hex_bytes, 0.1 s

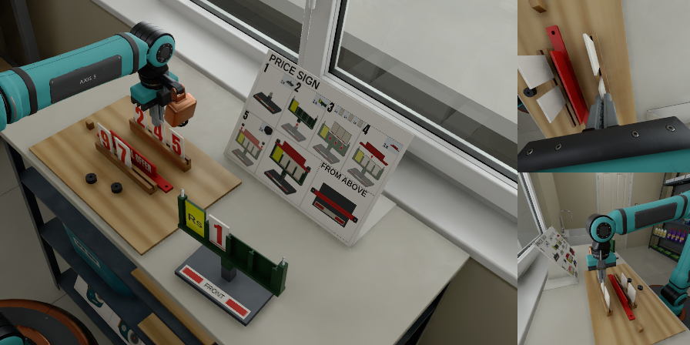R -194 980 1086, 0 100 0, 69 0 72, 3. Camera 1954, 4 73 68, 100 -6 0

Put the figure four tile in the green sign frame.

80080074C800800800FFF
